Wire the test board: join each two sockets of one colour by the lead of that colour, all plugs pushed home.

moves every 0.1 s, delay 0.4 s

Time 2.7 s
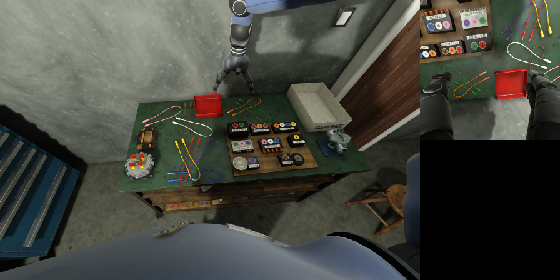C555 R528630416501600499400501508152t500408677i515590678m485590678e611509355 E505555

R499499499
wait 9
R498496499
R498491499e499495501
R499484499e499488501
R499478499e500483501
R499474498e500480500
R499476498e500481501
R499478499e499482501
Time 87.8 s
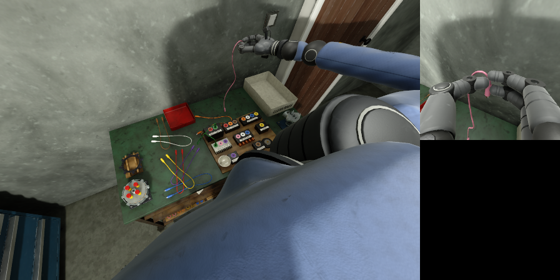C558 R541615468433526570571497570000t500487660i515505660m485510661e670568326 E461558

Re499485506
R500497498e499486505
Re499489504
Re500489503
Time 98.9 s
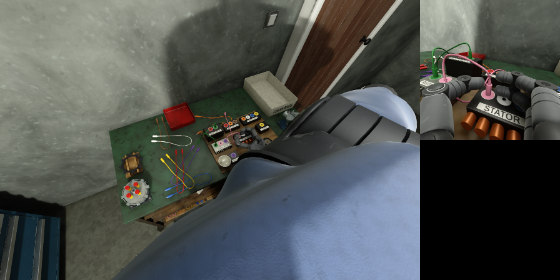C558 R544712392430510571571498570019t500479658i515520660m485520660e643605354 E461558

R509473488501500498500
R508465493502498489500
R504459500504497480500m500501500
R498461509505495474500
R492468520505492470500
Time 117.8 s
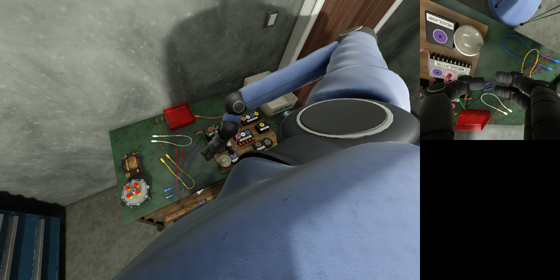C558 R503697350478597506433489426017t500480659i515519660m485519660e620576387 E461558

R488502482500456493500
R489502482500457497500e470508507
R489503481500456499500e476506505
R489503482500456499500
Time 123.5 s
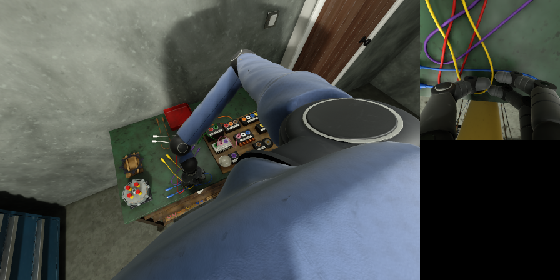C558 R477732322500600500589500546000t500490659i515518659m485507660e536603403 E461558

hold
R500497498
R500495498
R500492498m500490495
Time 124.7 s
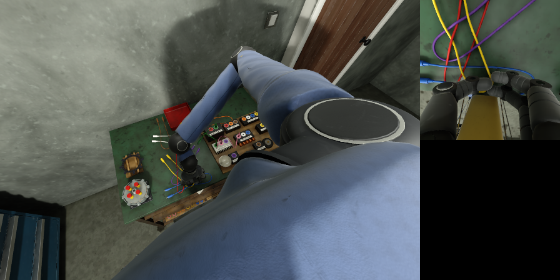C558 R477726321500600500589500545000t500493657i515511657m485506659e536600404 E461558

R502472496m500489495
R502463496
R503459495e496474509
R502457496i500496498e494471509
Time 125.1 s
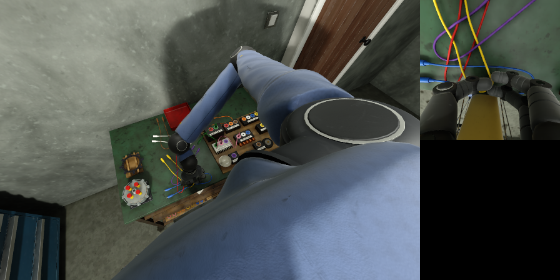C558 R478726321500600500589500545000t500493657i515511657m485506659e536600404 E461558

R502458498500500499500t500509494e495470508
R502458498e496470507
R502461498e496470506
R501470498e493468506
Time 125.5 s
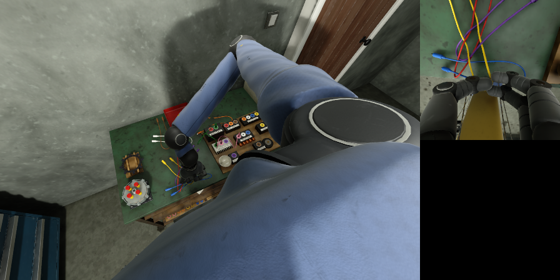C558 R479709320499600500589501545000t500493657i515511657m485505659e534591407 E461558

R500479498e491468505
R500489498e495478503
hold
hold
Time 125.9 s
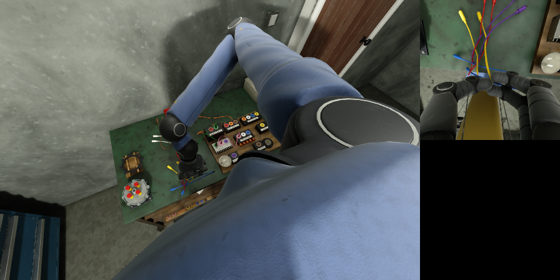C558 R480692320499600500589500545000t500493657i515511657m485505659e530578410 E461558

hold
hold
hold
hold
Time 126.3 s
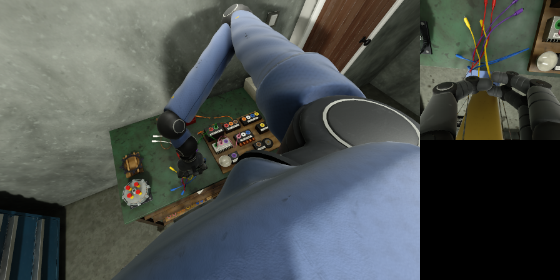C558 R480688320500600500589500545000t500493657i515511657m485505659e525569411 E461558

hold
hold
hold
hold
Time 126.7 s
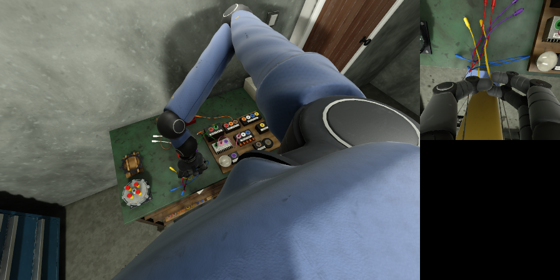C558 R480688320500600500589500545000t500493657i515511657m485505659e525569411 E461558

R496486502499499500500
R491474505498498500500
R489466507497497500500
R488464509496495501500
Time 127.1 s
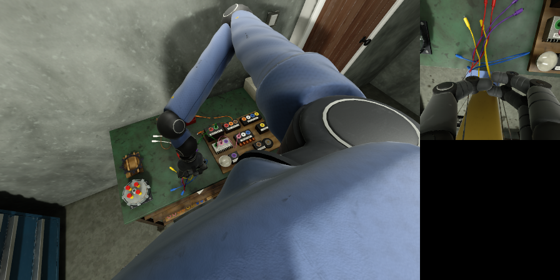C558 R480688320500600500589500545000t500493657i515511657m485505659e525569411 E461558

R487462510495493501500e531466503
R486461510495492501500
R485462511494492502500
R485464511493492502500
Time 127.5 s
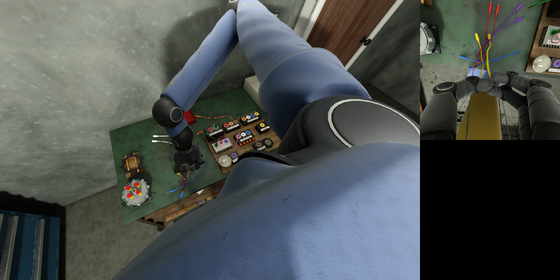C558 R477677323500600497587502549000t500493657i515511657m485505659e529561412 E461558

R485463512494492502500e530474498
R485464512494492502500
R484463512494492502500
R484464513495493502500
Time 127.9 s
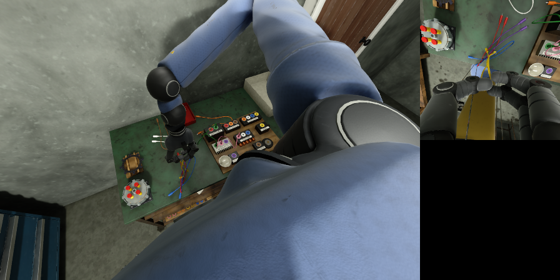C558 R471661328498599488581508559000t500493657i515511657m485505659e540547413 E461558

R484465513495494502500
R485467512496495501500
R489474508498497500500e507485498
R491481505e505489499
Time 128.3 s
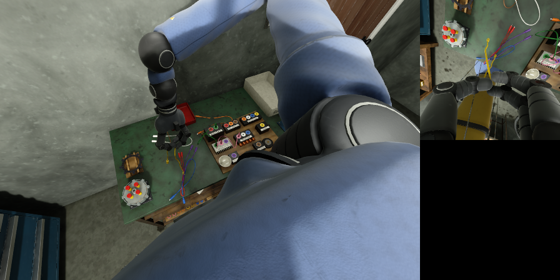C558 R465647333498598480574515566000t500493657i515511657m485505659e550536412 E461558

R495490501e505495500
R499497499500500500500
hold
hold
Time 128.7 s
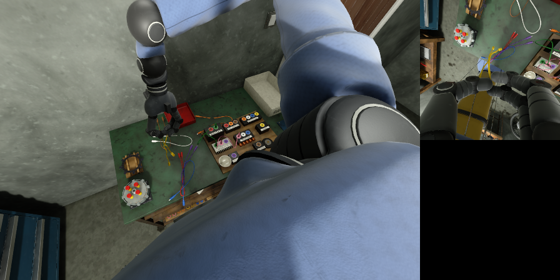C558 R458632339498597475568520570000t500493657i515511657m485504659e554529411 E461558

hold
hold
hold
hold
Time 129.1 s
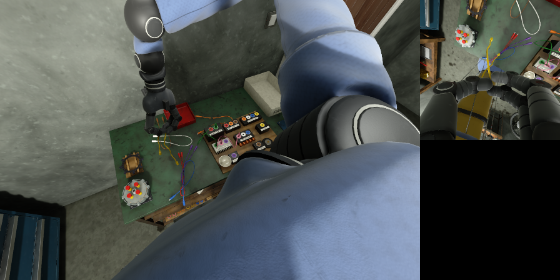C558 R458631339498597474568520570000t500493657i515511657m485504659e554527411 E461558

R499499498
R499499497
hold
hold
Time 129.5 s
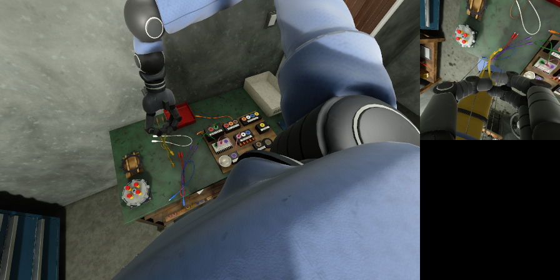C558 R458631339498597474568520570000t500493657i515511657m485504659e554527411 E461558

hold
hold
hold
hold
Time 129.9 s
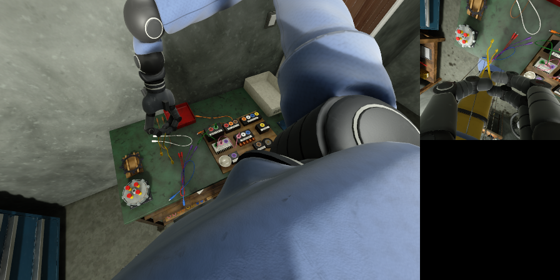C558 R457631339498597474568520570000t500493657i515511657m485504659e553527411 E461558

hold
hold
hold
hold
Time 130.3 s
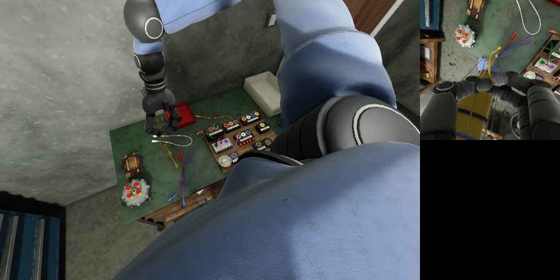C558 R457631339498597474568520570000t500493657i515511657m485504659e553527411 E461558

hold
hold
hold
hold
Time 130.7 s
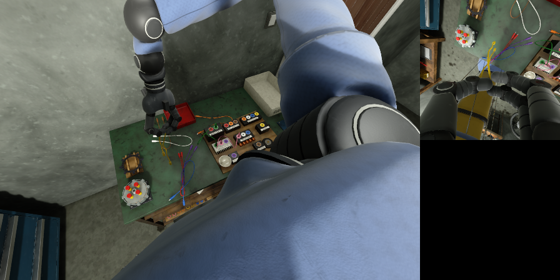C558 R457631339498597474568520570000t500493657i515511657m485504659e553527411 E461558

hold
hold
hold
hold
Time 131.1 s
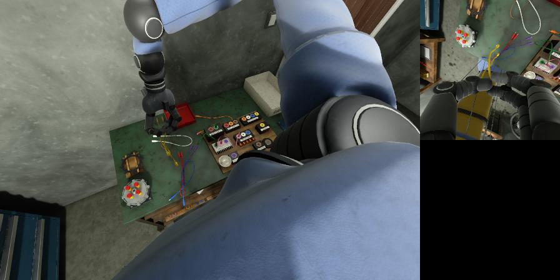C558 R457631339498597474568520570000t500493657i515511657m485504659e553527411 E461558

hold
hold
hold
hold
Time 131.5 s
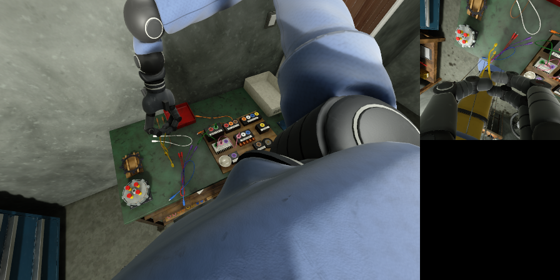C558 R457631339498597474568520570000t500493657i515511657m485504659e553527411 E461558

hold
hold
hold
hold
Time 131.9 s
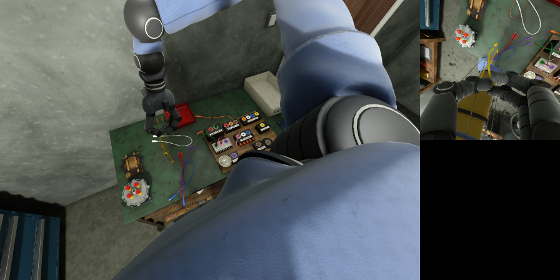C558 R457631339498597474568520570000t500493657i515511657m485504659e553527411 E461558

hold
hold
hold
hold
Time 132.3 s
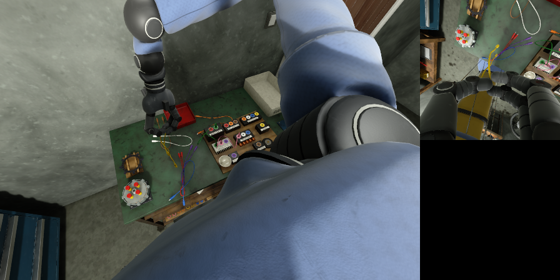C558 R457631339498597474568520570000t500493657i515511657m485504659e553527411 E461558

hold
hold
hold
hold
